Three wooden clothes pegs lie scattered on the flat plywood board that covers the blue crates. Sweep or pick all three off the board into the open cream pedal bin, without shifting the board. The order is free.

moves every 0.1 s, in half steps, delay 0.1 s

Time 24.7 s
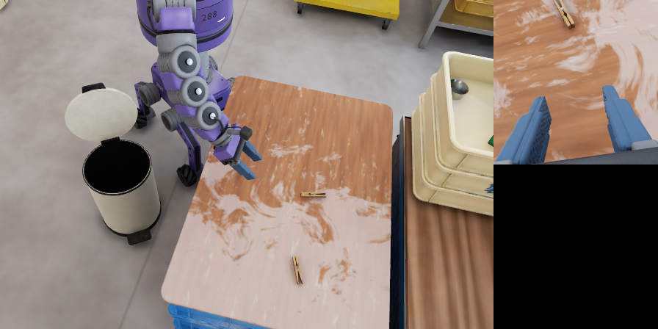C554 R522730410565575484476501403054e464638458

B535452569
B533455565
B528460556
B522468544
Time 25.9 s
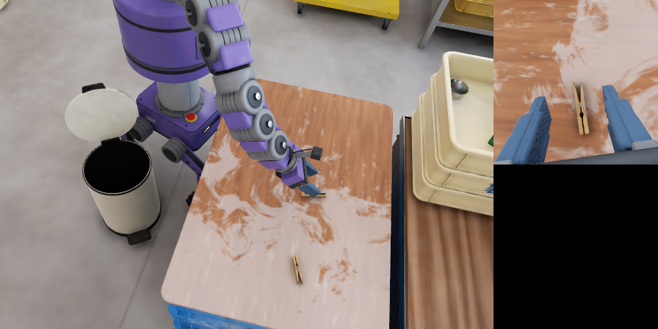C554 R560730400567575503503501400054e494637430

hold
hold
R512516505500500500494
R525538506
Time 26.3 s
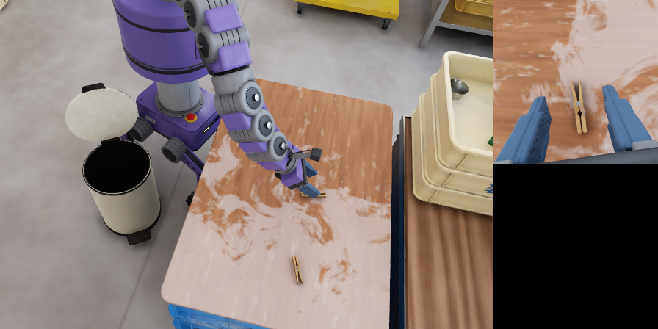C554 R560730400567575502503501400052e494637430

R525550506498500498500
R515550509498502498486
R505538506
R500524504
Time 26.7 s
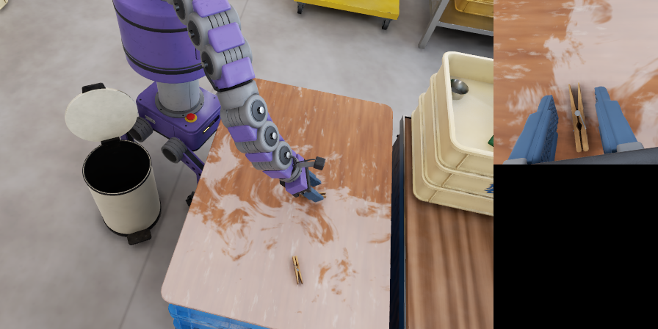C554 R564741401567574502503500400035e496648429

R498510502
hold
hold
R500496502500500500466
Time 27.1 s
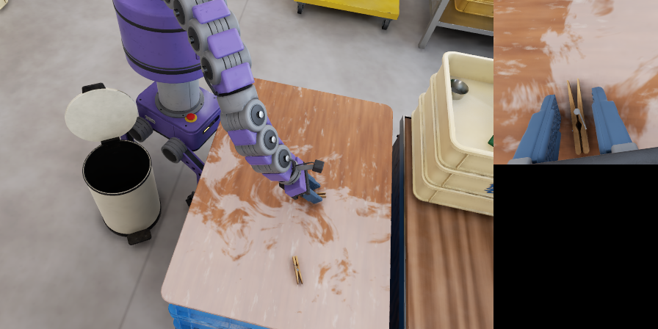C554 R564744401567574502502500400034e496651429

hold
hold
hold
hold
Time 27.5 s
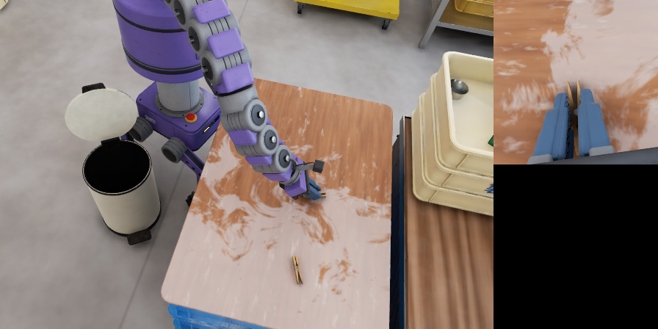C554 R564744401567574502502500400011e496651429

hold
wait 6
R496488500502504500500
R492478499506508499500
R486466497510514499500
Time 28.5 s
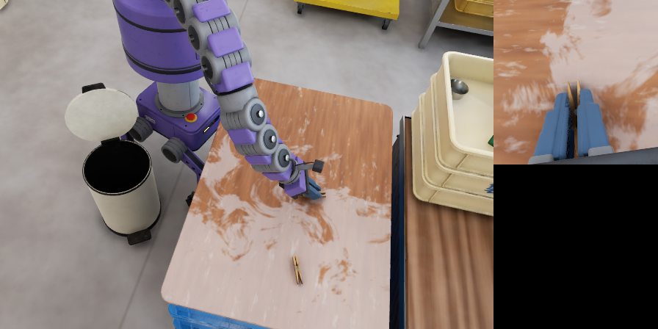C554 R564742401567574501500501400011e496651429

R480458498512518497500
R467448493512526497500
R455440486512532499500
R436444480508534503500
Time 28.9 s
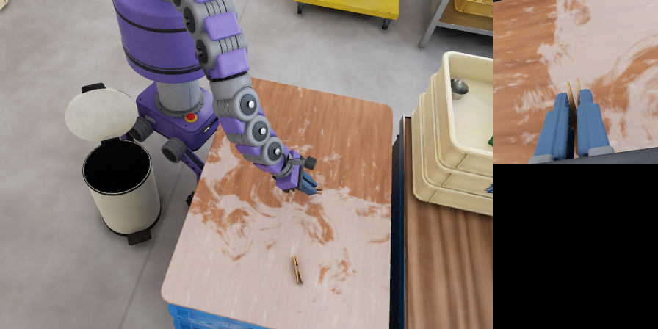C554 R556732398569573494480511403011e492638431

R419450475501534506500
R404466481497534510500
R394480486495532514500
R391488492495530514500
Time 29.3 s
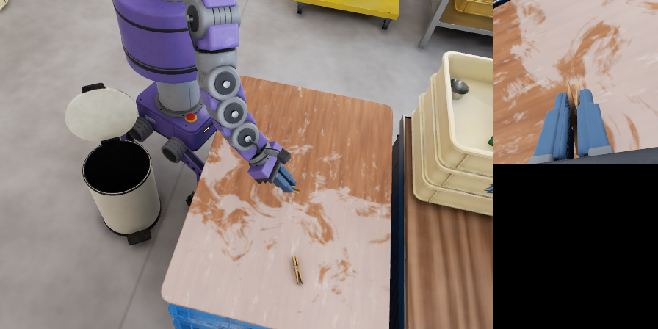C554 R539724393562575478458508410011e489627435

R386496502497528512500
R386496508501530510500
R389498512505532506500
R393500518506534501500
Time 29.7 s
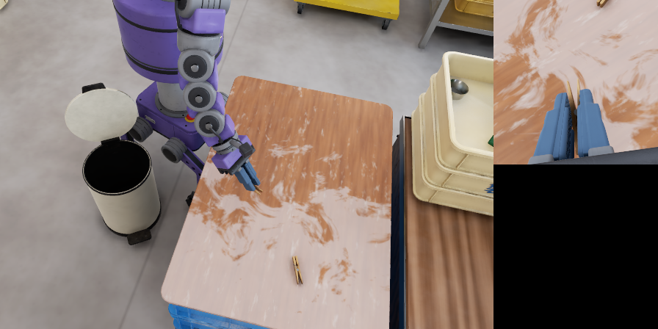C554 R511724393548579463436504424011e481619440

R395500520506536497500
R401502519504538496500
R407506520504538496500
R414510522504536496500
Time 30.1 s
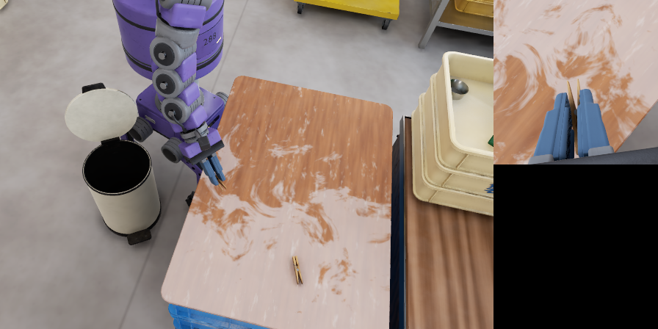C554 R492724396540579454419507442011e475618442

R416514522504536496500
R416520524504538496500
R418524524504538496500
R418530528504538496500
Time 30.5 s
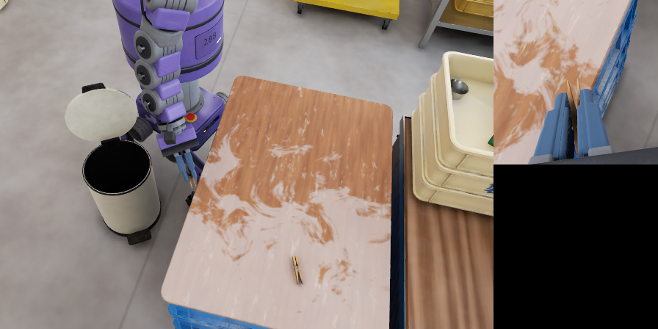C554 R471729401528579446406513470011e466622443

R419536532504538498500
R419542534504538500500
R419546535506538501500
R419550541506536501500
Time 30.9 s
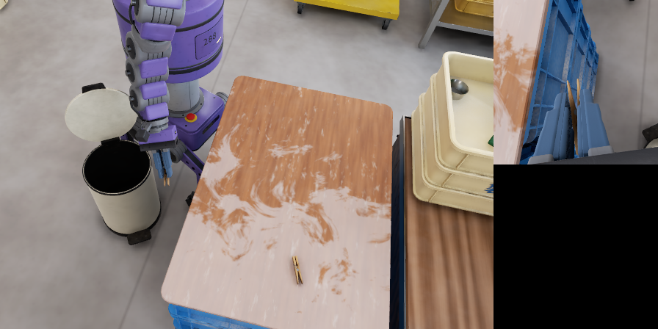C554 R453739408513581443401515498011e459630443

R422554547506536501500
R424558553506538501500e462558497
R425562557506538501500e458562500
R427566561506536501500e456568502
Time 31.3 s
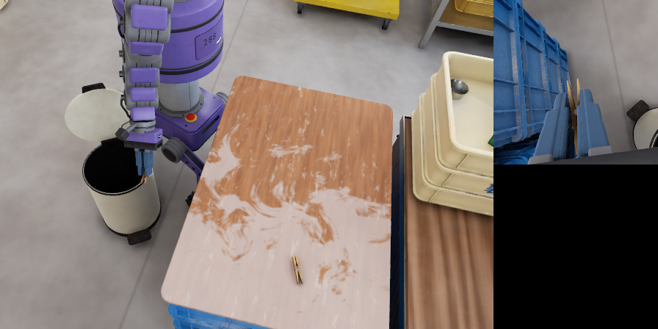C554 R439751417499583445404514523011e453639443

R431566562506534503500e464568505
R436568564504534502500e473574512
R437566562502534502500e461574514
R440568564502534502500
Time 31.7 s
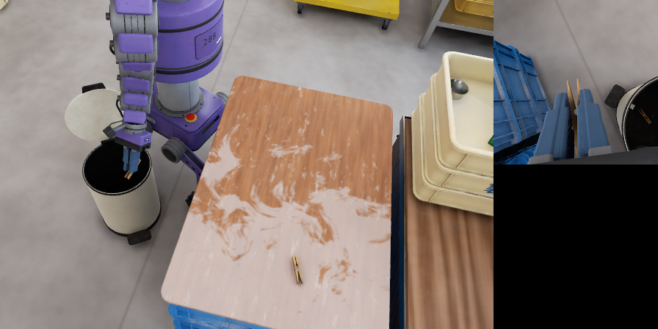C554 R424766430485585450413512548011e444655444

R439568562500534502500
R444568563500532500500
R444568565498530500500
R446568567498530500500
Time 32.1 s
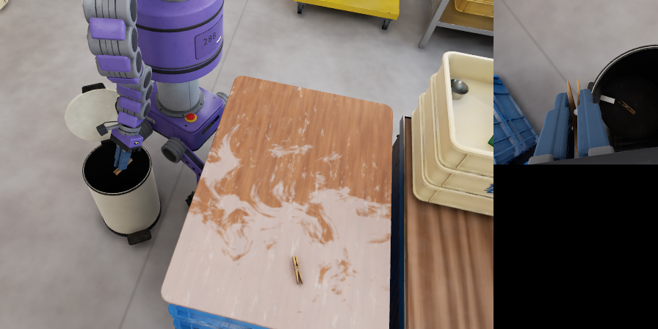C554 R410782444472586456428511568011e431672448

R448566565498530498500
R453560558498528498500
R463550554498522498500
R473534537496516498500
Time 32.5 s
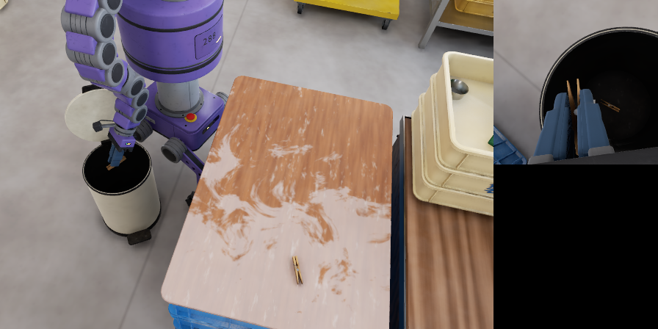C554 R398798459464585462445513583011e412691461

R480524526498512498525
R491512515
hold
hold
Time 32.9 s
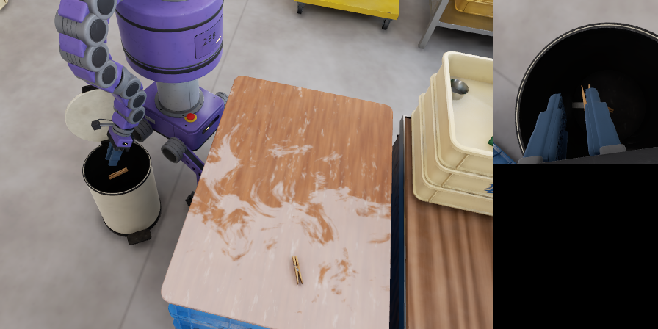C554 R396802462462585464450514585031e408694465

hold
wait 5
R502498500
hold
hold
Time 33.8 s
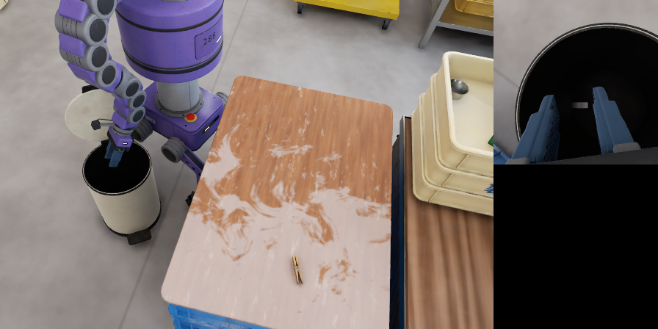C554 R396802462462585464450514585036e408694464

R500498500
hold
R500496498
R501482486502496502500
R503466472504492504500
R506450455506490503500
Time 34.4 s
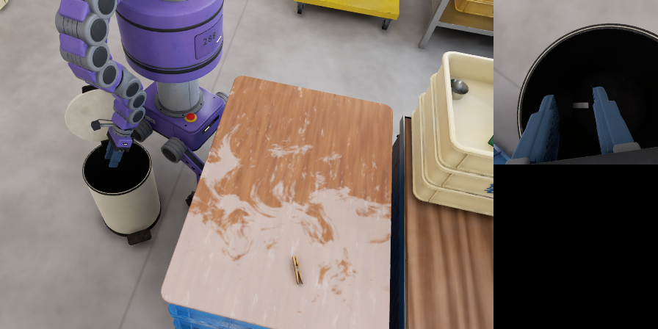C554 R396799460462585464448513584036e410690461

R511440443506488501500
R516430428506486499500
R521426424506486499500
R527422421504488498500
